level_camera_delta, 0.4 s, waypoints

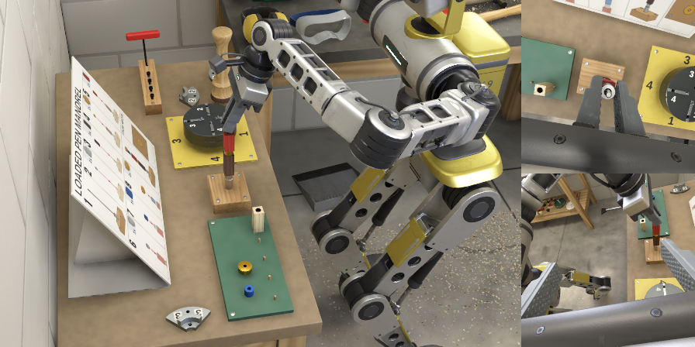R -20 755 1430, 37 54 -76, -92 11 -37, 110. L -39 941 1209, -38 92 -8, -19 0 98, 15. Base. Camera 1146, 2 66 75, 100 -3 0

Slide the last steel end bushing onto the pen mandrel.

R500500500 L500502500500500500486 B499500500
